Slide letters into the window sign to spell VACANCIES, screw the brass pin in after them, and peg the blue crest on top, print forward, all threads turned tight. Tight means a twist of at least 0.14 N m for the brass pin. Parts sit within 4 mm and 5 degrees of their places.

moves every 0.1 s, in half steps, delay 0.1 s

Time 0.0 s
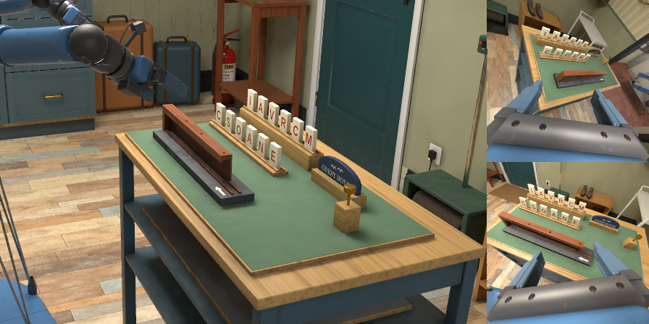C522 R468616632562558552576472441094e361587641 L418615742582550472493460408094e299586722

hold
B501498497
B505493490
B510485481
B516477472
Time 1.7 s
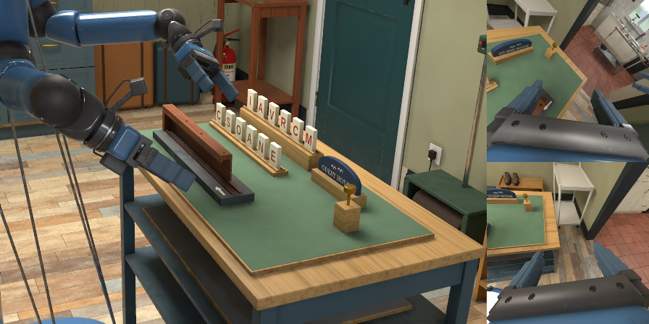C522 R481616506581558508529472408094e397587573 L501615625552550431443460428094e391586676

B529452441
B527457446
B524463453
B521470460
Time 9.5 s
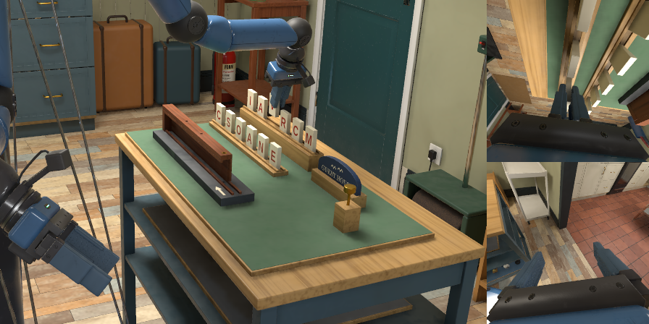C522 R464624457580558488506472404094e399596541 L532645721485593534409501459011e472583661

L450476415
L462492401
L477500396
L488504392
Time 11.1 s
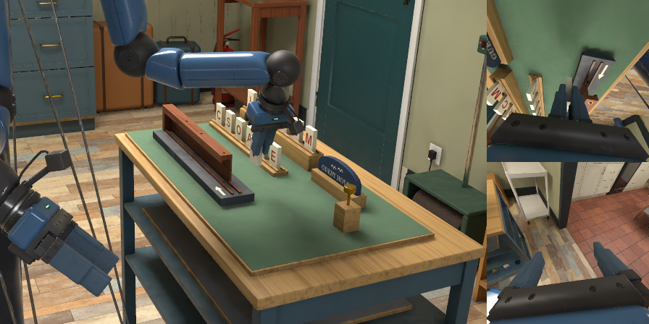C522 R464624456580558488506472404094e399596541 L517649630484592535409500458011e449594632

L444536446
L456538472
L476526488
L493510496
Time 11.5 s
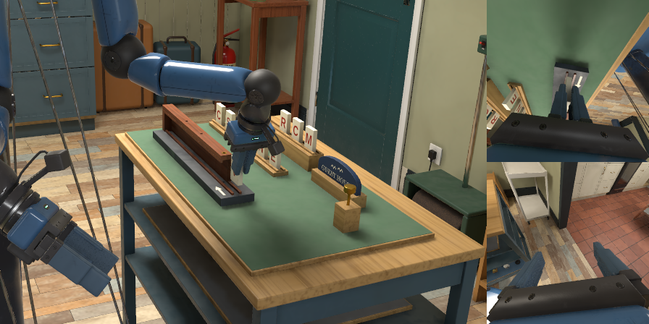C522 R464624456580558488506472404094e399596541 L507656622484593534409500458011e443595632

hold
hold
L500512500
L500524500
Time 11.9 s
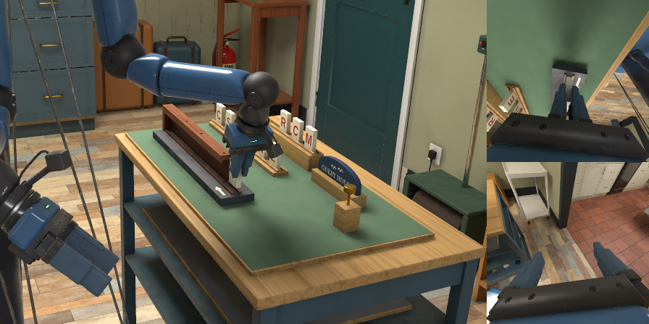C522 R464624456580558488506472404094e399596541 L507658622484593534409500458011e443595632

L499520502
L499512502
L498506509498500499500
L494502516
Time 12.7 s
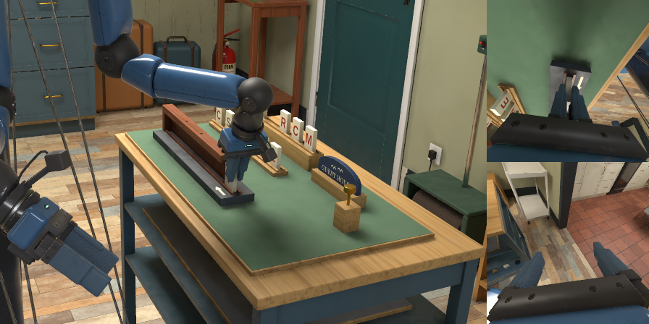C522 R464624456580558488506472404094e399596541 L504661629485593533409500458011e438596635

L487500528
hold
L500500500502502501500
hold
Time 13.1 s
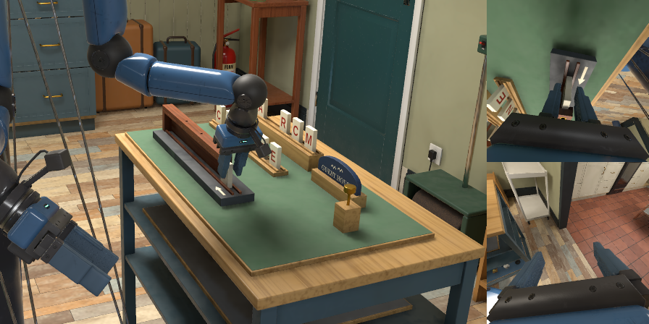C522 R464624456580558488506472404094e399596541 L503661632485593534409500458028e436596636

L500500500500500500500
hold
hold
L507468495500500500503
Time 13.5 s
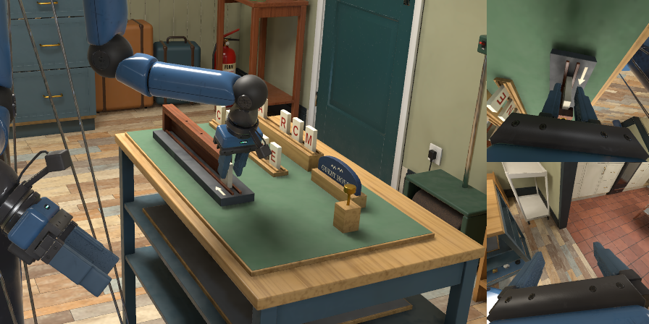C522 R464624456580558488506472404094e399596541 L503661632485593534409500458028e436596636

L517438496503500497506
L539436516505500491500
L557446544507500485500
L555466571506500487500
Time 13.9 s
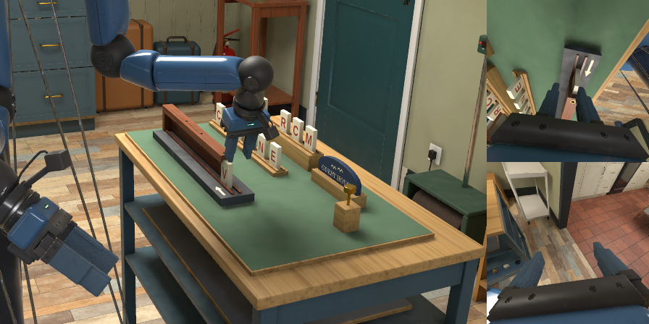C522 R464624456580558488506472404094e399596541 L511648636491593536409507459034e439596635

L540486590
L525496598498500499500
L514500600497500503500
L508504600496500505500
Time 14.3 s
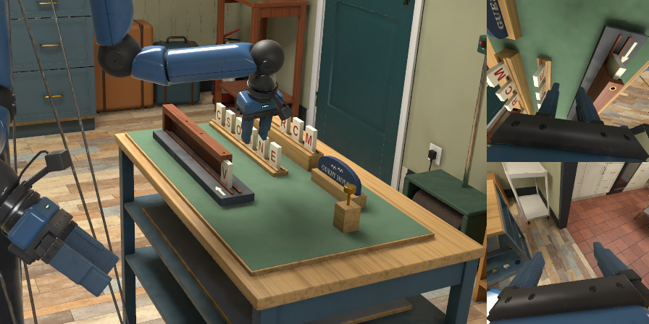C522 R464624456580558488506472404094e399596541 L517647657492593536410508458034e442595637

L506506600495500506500
L506506600496500507500
L507506602496500507500
L506514600496500505500
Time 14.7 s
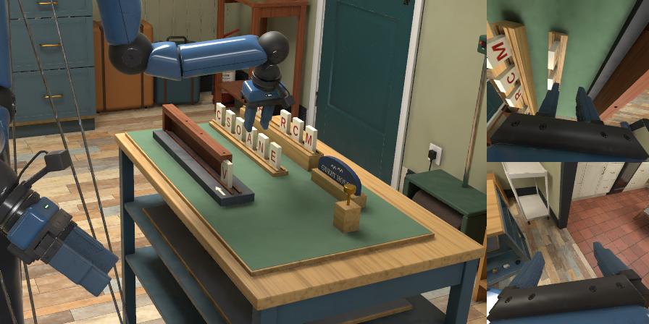C522 R464624456580558488506472404094e399596541 L519648680487594532409502458034e449594641

L501522597497500503500
L498526581
L496526561
L496516533
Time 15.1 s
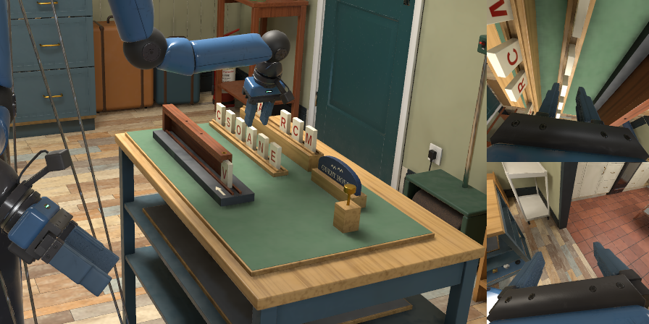C522 R464624456580558488506472404094e399596541 L519653698486594531409500458034e454593647

L498506509
hold
hold
hold
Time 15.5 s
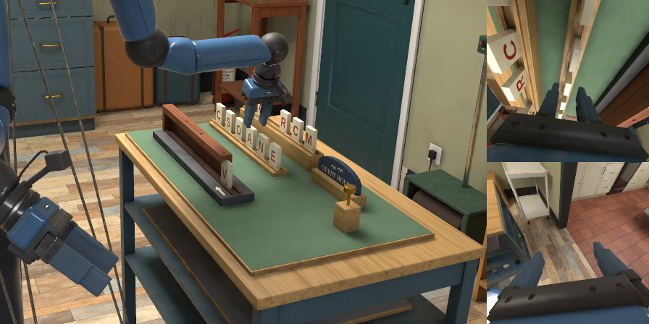C522 R464624456580558488506472404094e399596541 L518654699486594531409500458034e455593647

hold
L500520500499502502492
L500538500
L500542500
L502538501
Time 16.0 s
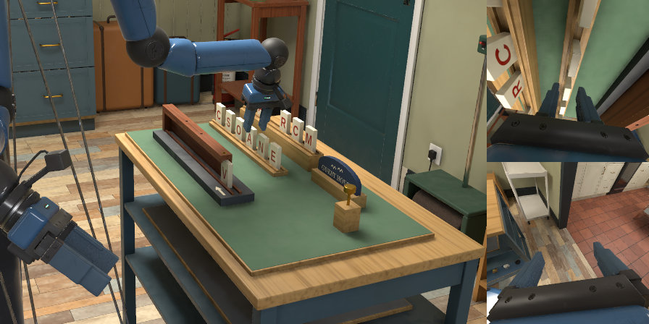C522 R464624456580558488506472404094e399596541 L518660699485594530409499459034e456592648

L500524500
hold
hold
L500498500500500500474
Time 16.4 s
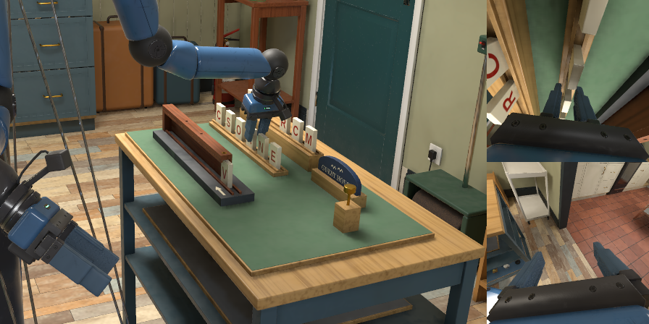C522 R464624456580558488506472404094e399596541 L519664699486594531409499459026e456592648

hold
hold
hold
hold
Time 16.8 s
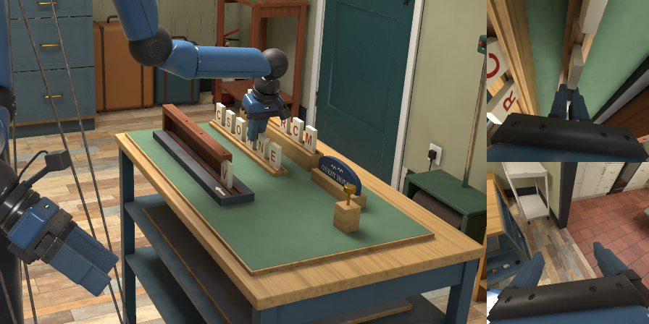C522 R464624456580558488506472404094e399596541 L519664699485594531409499459011e456592648

hold
L496468492
L490440481
L470450457
L452470432
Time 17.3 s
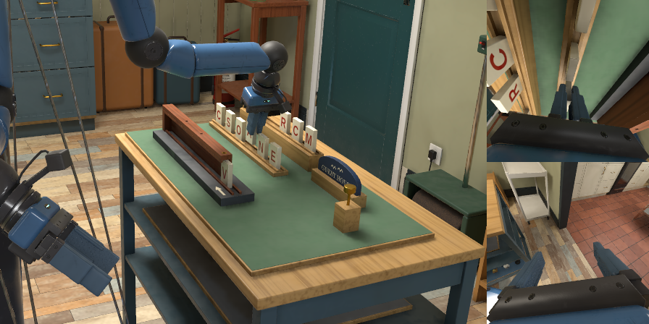C522 R464624456580558488506472404094e399596541 L517656696486594531409500459011e451594645

L463484413
L486490403
L504494400500500500500
L516494399
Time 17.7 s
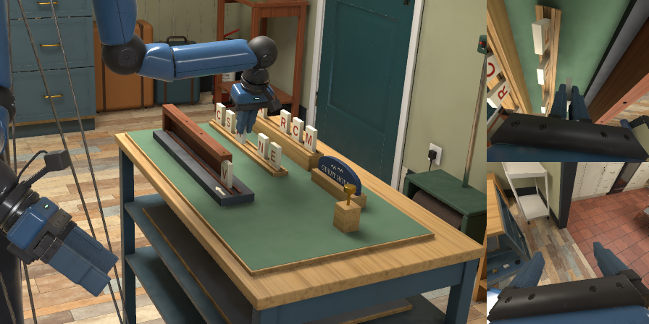C522 R463624456580558488506472404094e399596541 L511652679486594531409500459011e442595640

L518496399
L520494397
L520494397
L517494397
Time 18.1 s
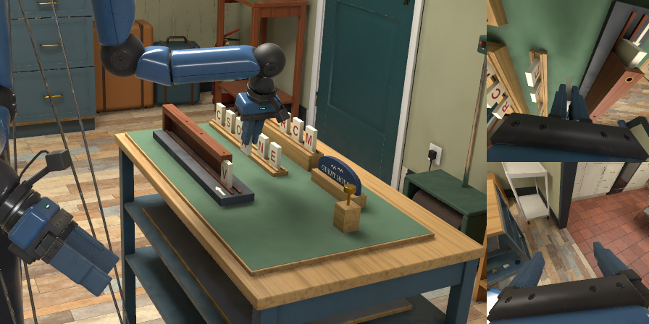C522 R464624456580558488506472404094e399596541 L514651657486594531409500459011e443595637

L513494396
L504496400
L481504409
L457514423
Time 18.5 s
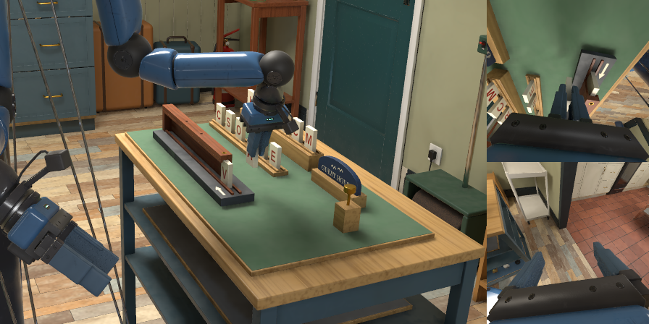C522 R464624456580558488506472404094e399596541 L517650634486594531409500459011e447595634

L452528448
L460536473
L478524489
L494508498
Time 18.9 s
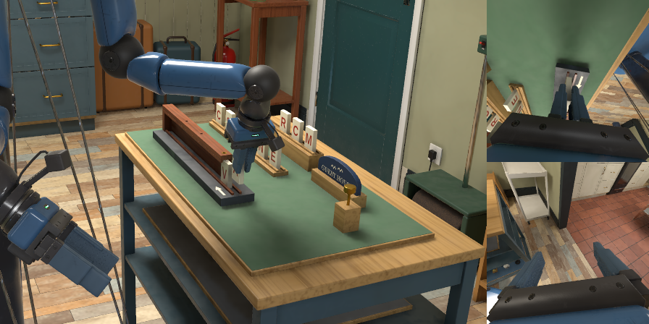C522 R464624456580558488506472404094e399596541 L507656622486594531409500459011e442595633

hold
hold
L500512500500498500500
L500524500
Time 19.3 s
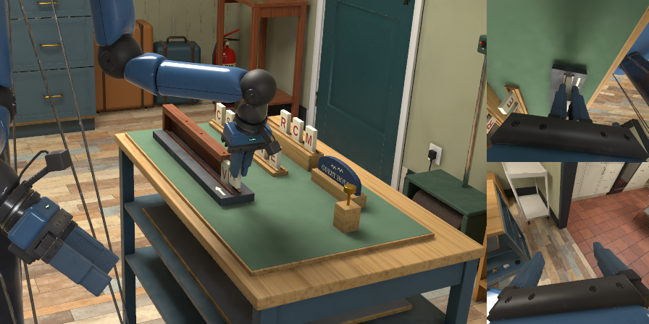C522 R464624456580558488506472404094e399596541 L507657622486594531409500459011e441595633

L502520501
L500510503
L498504509
L494502516
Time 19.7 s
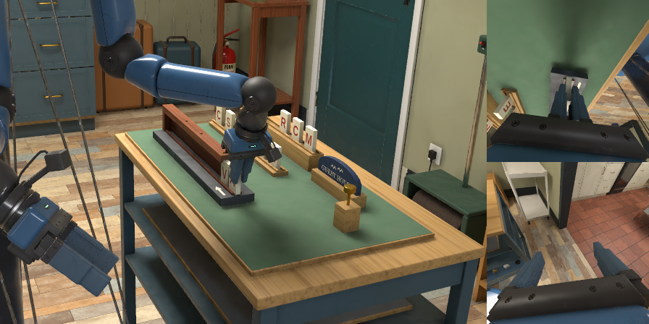C522 R464624456580558488506472404094e399596541 L507661622486594531409500458011e442595633

L491500521
L485500524
L482502534
L481500542500500500517
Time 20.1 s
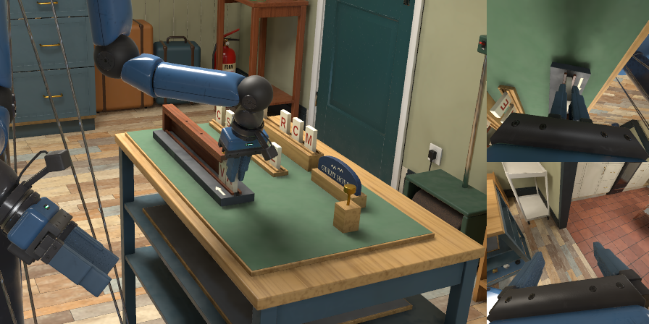C522 R464624456580558488506472404094e399596541 L505661627486594531409500458011e439596635

L487500528
hold
hold
hold
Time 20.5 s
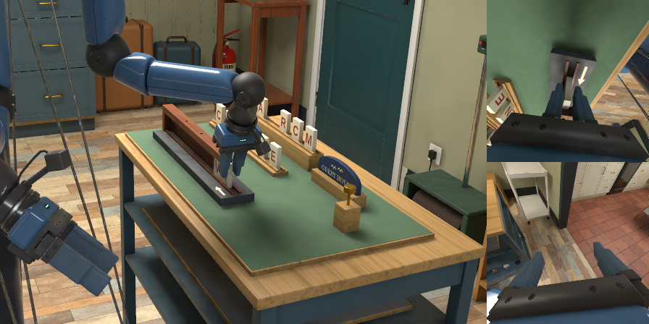C522 R464624456580558488506472404094e399596541 L502661633486594530409500458028e435596636

hold
hold
hold
L508466496501500498503
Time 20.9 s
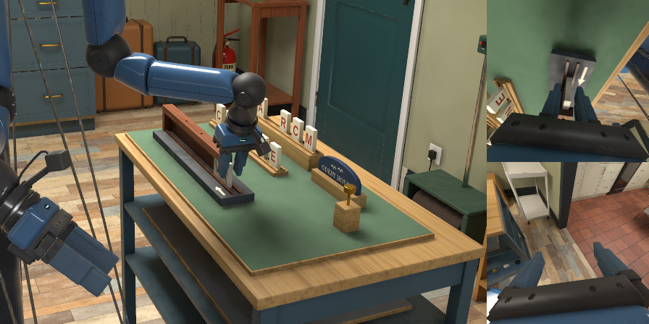C522 R464624456580558488506472404094e399596541 L503661632486594531409500458028e435596636

L519434495503500497506
L543434517505500491500
L564448548507500485500
L572464570507500488500
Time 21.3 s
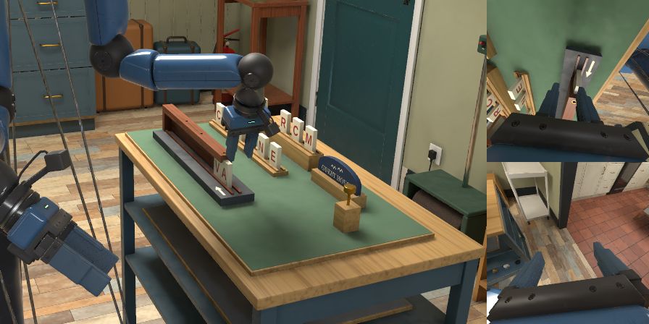C522 R464624456580558488506472404094e399596541 L512648637492594534410508458034e439596635

L569480580505500494500
L565490585500500500500
L563494588499500504500
L563494588501502506500
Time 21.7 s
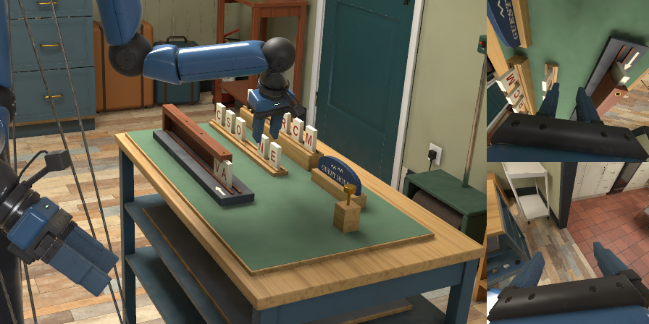C522 R464624456580558488506472404094e399596541 L526645655493594535410509458034e451594637

L561494586499502507500
L560494588499500507500
L560494588499500507500
L556498590498500506500
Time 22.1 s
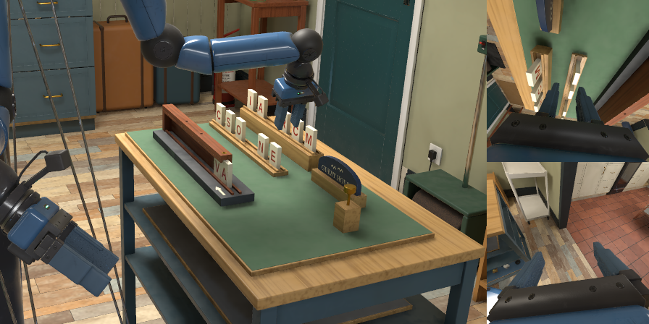C522 R464624456580558488506472404094e399596541 L540644675488593534409503458034e468588643

L549502589498500506500
L535508580
L521512566
L506508536
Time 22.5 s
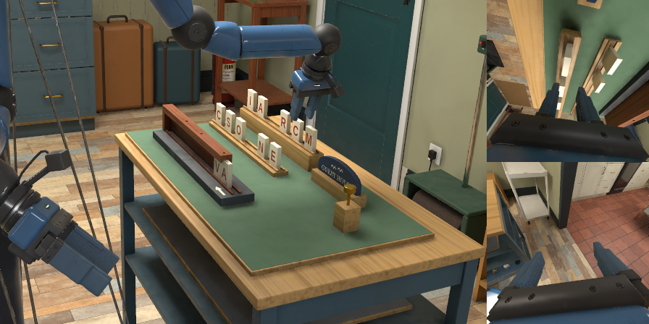C522 R464624456580558488506472404094e399596541 L548646693485593533409500458034e481580651

L500502510
hold
hold
hold
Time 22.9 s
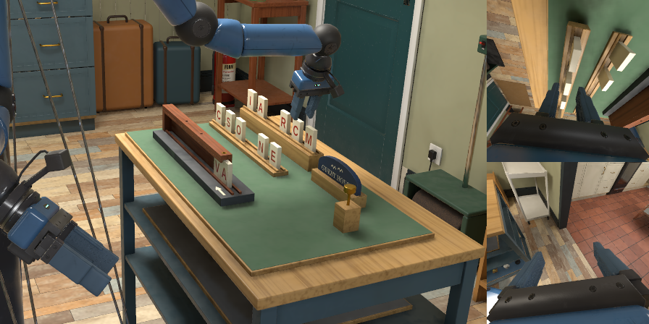C522 R464624456580558488506472404094e399596541 L548646694485593533409500458034e481580652

hold
L500520500500500500492
L500538500
L500542500502500501500
